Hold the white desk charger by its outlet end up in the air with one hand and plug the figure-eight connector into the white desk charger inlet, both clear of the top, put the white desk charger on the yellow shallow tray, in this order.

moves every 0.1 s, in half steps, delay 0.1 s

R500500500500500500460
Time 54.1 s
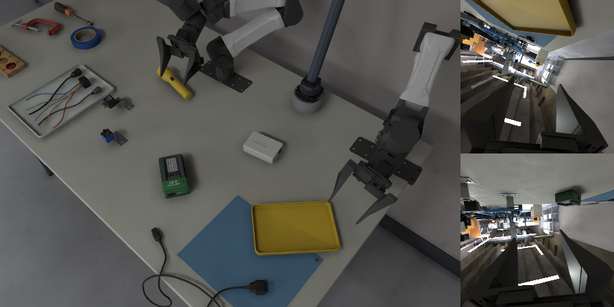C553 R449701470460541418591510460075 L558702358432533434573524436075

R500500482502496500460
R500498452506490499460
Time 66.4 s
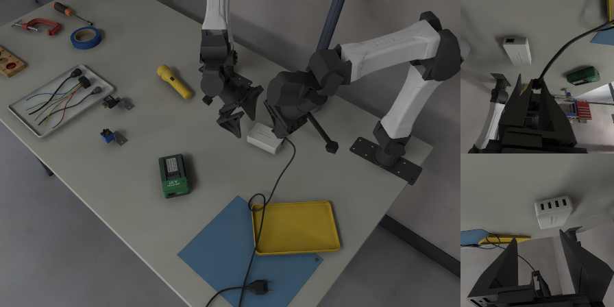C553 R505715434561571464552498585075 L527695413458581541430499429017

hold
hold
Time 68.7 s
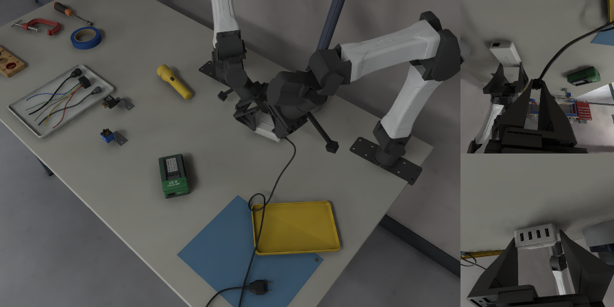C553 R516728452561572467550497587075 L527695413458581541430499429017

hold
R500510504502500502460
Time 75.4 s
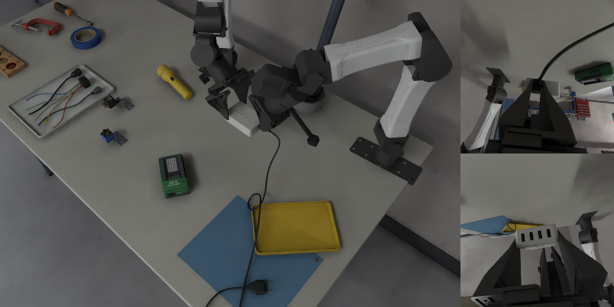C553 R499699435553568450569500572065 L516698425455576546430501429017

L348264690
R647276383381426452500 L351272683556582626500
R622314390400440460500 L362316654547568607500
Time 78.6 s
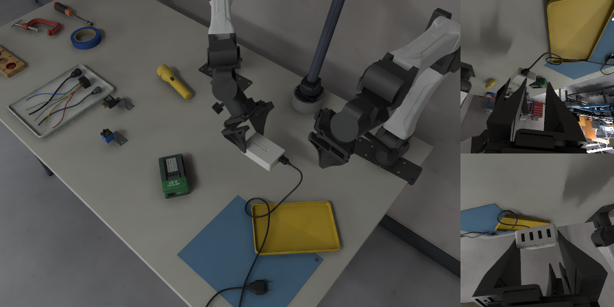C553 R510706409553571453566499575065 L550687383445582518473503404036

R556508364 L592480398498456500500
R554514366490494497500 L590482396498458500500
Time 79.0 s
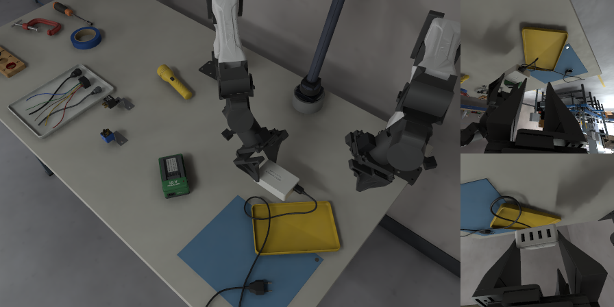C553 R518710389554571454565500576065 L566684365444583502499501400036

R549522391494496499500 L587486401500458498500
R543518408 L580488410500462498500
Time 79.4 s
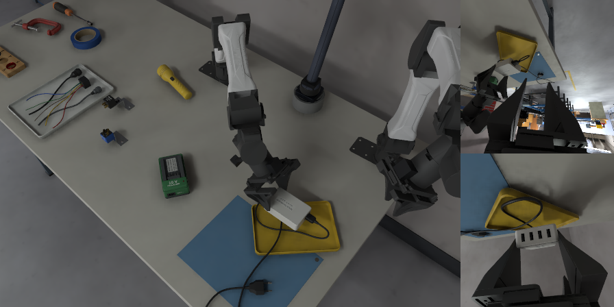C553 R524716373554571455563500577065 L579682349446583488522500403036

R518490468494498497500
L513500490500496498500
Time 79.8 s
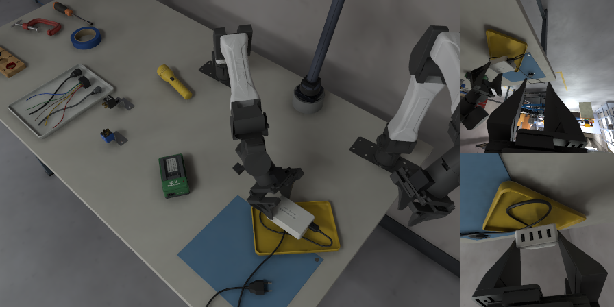C553 R525718369554571456563500578065 L583682345447583485528500404036

hold
R531474488491514493500
R547468490491530491500
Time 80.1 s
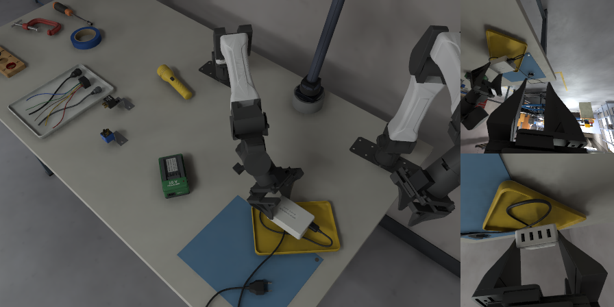C553 R525718369554571456563500578065 L584682345447583485528500404036

R562464496489546491500
R568454500489556491500
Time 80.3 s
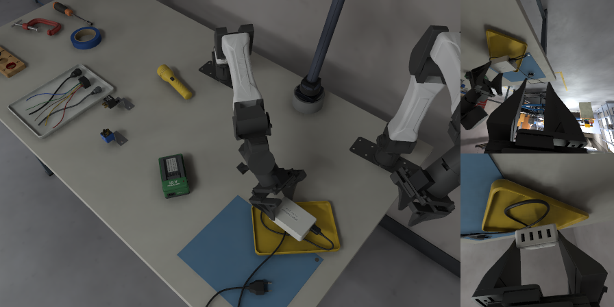C553 R526718369553571453567500574065 L584682345447583485528500404036

R568448498487562494500
R567448492485564494500
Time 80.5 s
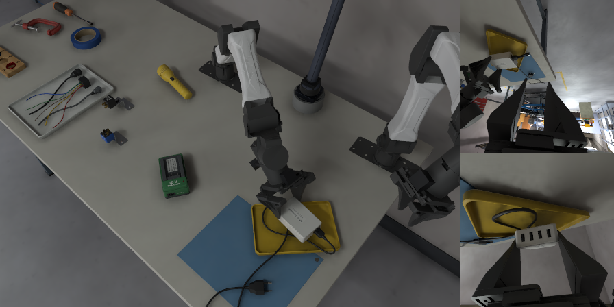C553 R532720371544572446579498561065 L584682345447583485528500404036

R563456490485564496500
R561460489485562496500
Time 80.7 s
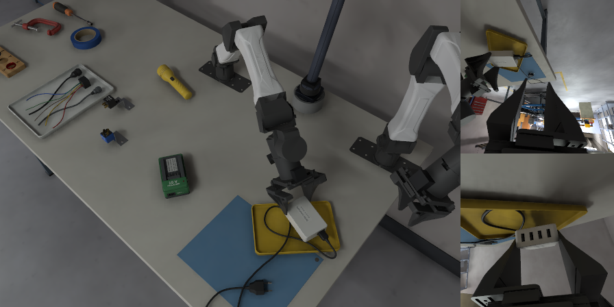C553 R537720371532572439589498545065 L584682345447583485528500404036

R557466485485556494500
R552472480485548494500
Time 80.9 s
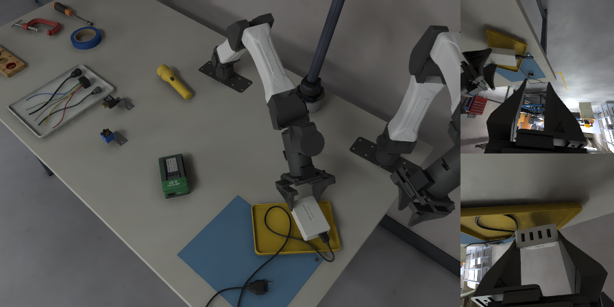C553 R541720373519572434596500528065 L584682345447583485528500404036

R540480481487532494500
hold
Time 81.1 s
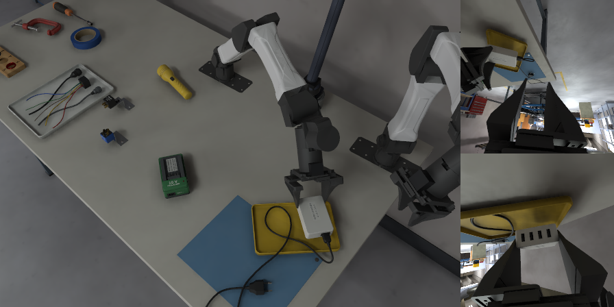C553 R544718372512571431599500516065 L584682345447583485528500404036

hold
hold
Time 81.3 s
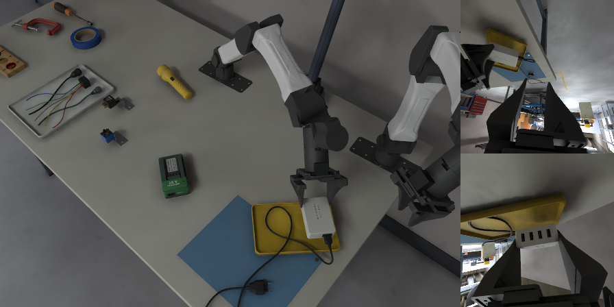C553 R546719372505570429600499507065 L584682345447583485528500404036

hold
R504506483496502500500
R500528484498502504500
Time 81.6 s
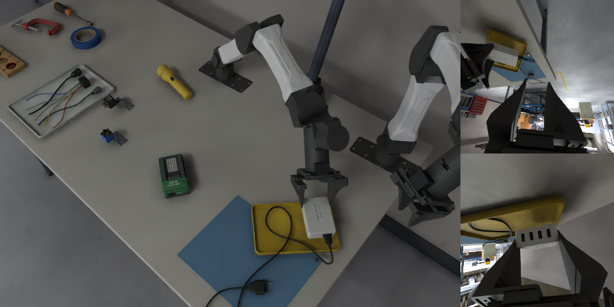C553 R547719372506570429600499507065 L584682345447583485528500404036

R502538486
R502530484
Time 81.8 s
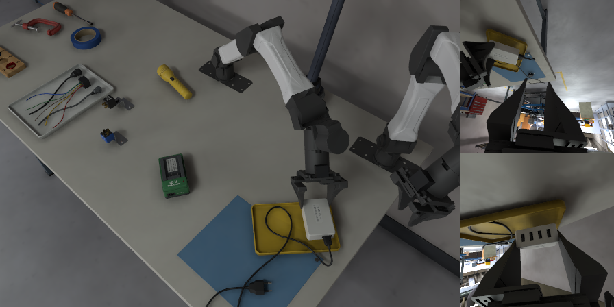C553 R546722372504572430600500507065 L584682345447583485528500404036

R502510482492502499500
hold
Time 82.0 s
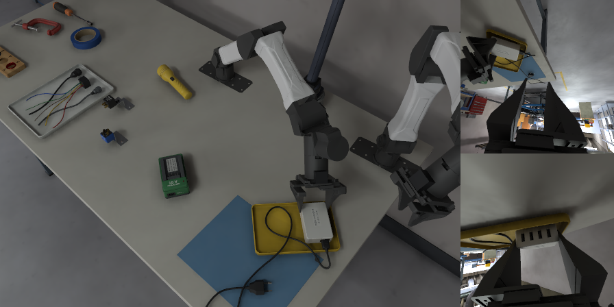C553 R546726372504572431600501506065 L584682345447583485528500404036

R503504490
hold
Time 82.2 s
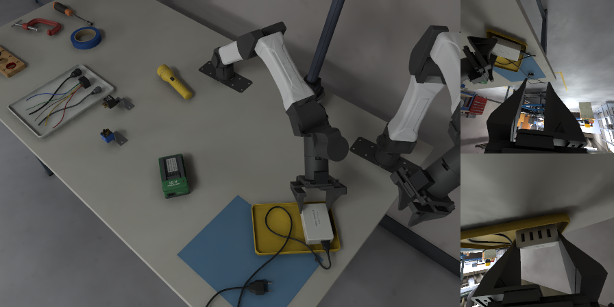C553 R547726371504572431600501506065 L584682345447583485528500404036

R499502488
R499506490
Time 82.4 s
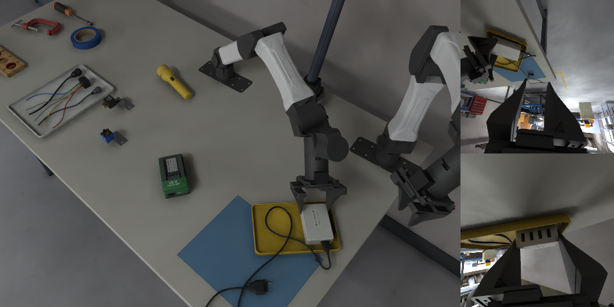C553 R547726371504572430600501507065 L584682345447583485528500404036

R503512492
R499512490
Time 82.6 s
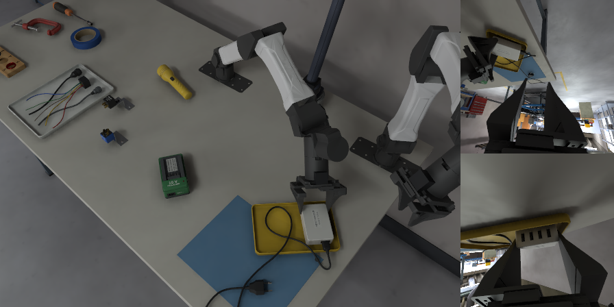C553 R547726371504571430600501506065 L584682345447583485528500404036

R497510492496502500510
R502508498498500500500
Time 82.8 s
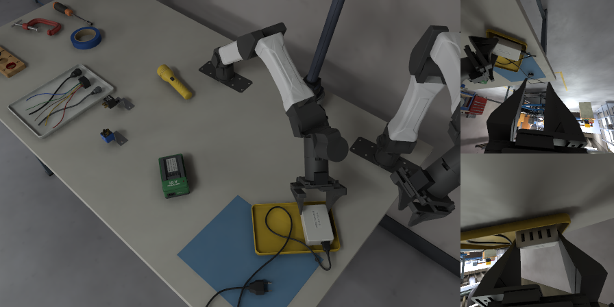C553 R547726371504571430600501506065 L584682345447583485528500404036

R498508500502500502500
R498504504504500502500
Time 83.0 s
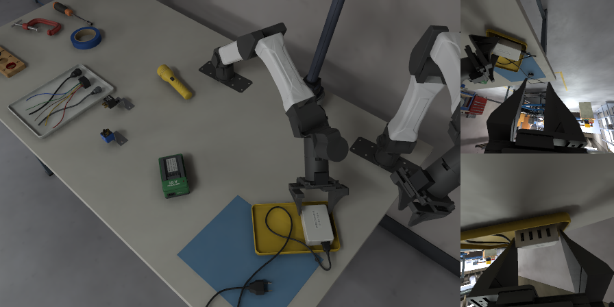C553 R547726370504570429600500506075 L584682345447583485528500404036

R501498510504498502500
R498472514
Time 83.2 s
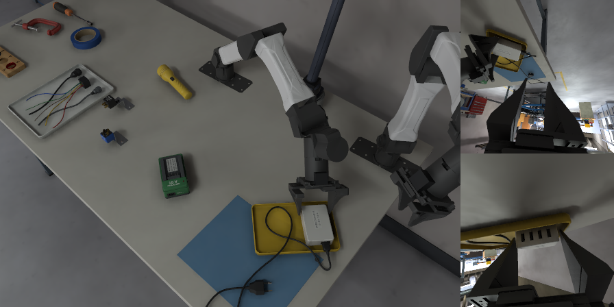C553 R547726371504571430600501506075 L584682345447583485528500404036

R495442527
R477412545
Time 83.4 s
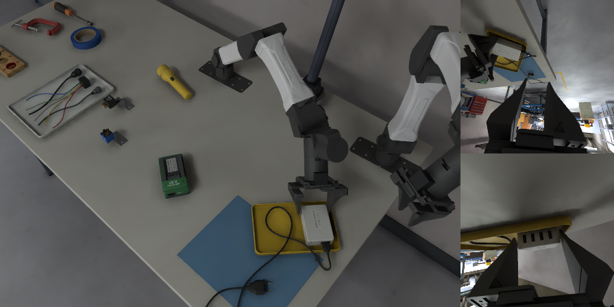C553 R547726372504572431600501506075 L584682344447583485528500404036

R459394561
R440394572
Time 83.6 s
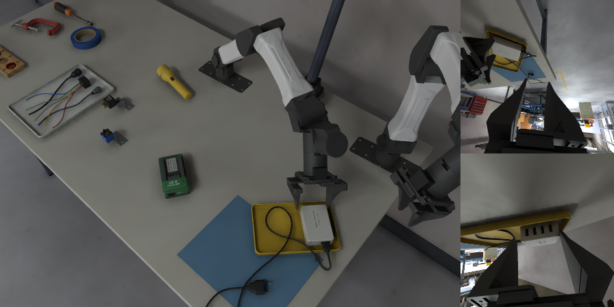C553 R545722374503572431600502506075 L584682344447583485528500404036

R428406573
R422426568
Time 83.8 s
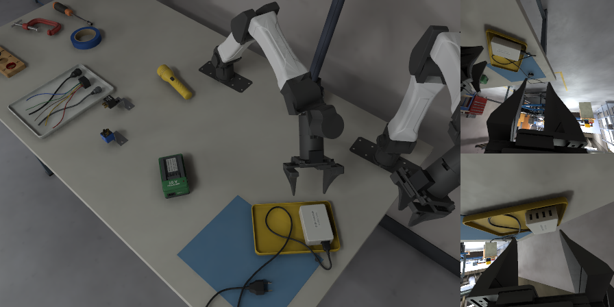C553 R541712380504571430600501507075 L584682344447583485528500404036

R427446559
R451468542504500502500
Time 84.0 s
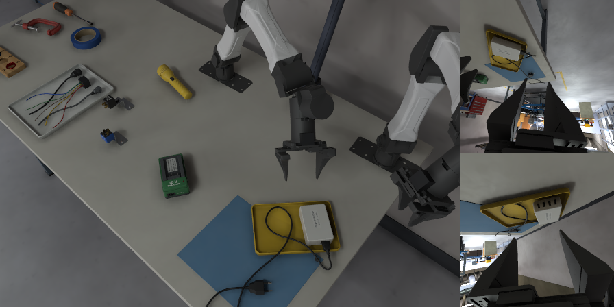C553 R535705385505570429600500507075 L584682344447583485528500404036

R473484527
hold
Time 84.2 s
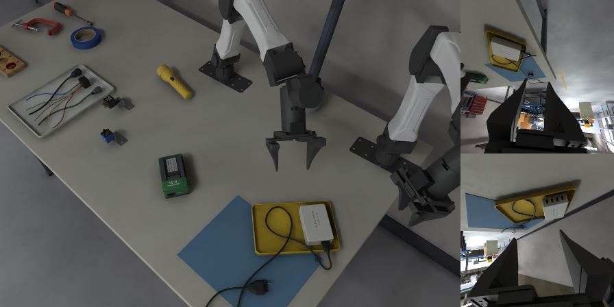C553 R531702389504571430600501506075 L584682344447583485528500404036

hold
hold
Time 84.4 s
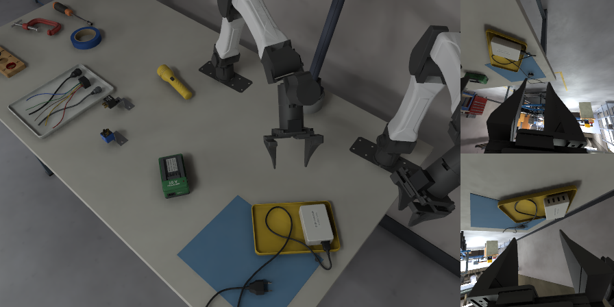C553 R530701390504571430600501506075 L584682344447583485528500404036

hold
hold
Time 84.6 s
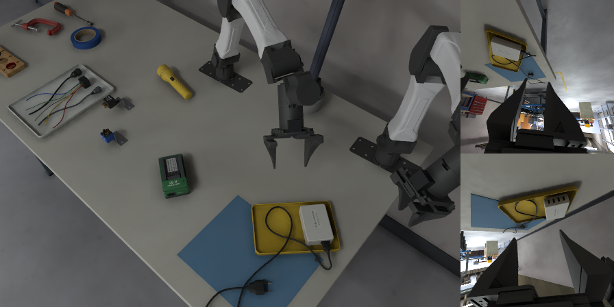C553 R530701390504571430600501506075 L584682344447583484528500404036

hold
hold
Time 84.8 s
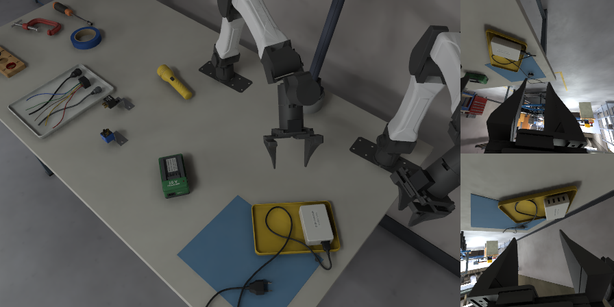C553 R530701390504571430600501506075 L584682344447583484528500404036

hold
hold
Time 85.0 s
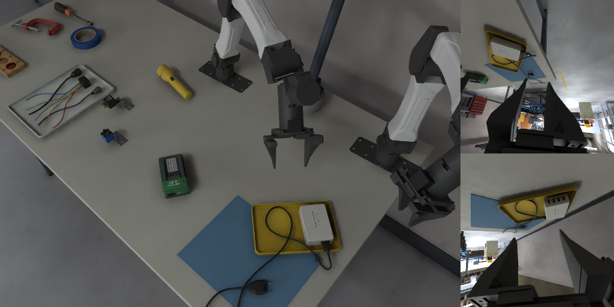C553 R530701390504571430600501506075 L584682344447583484528500404036

hold
hold
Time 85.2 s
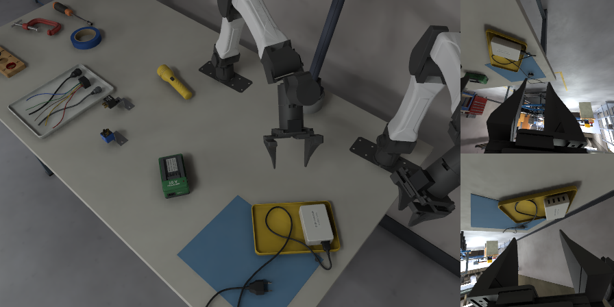C553 R530701390504571430600501506075 L584682344447583484528500404036

done
